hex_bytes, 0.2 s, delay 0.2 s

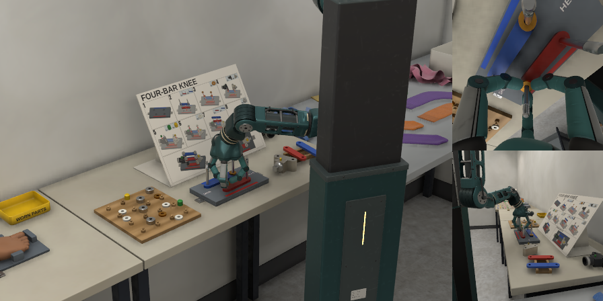R -6 1016 1931, 0 100 0, 75 0 -66, 17, tips 0 -17 136, 13 7 136, -16 9 136. Base. Camera 1052, 0 42 91, 100 1 0

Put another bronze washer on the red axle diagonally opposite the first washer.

803803815800800800FC88008008008008008008008007F4800800800
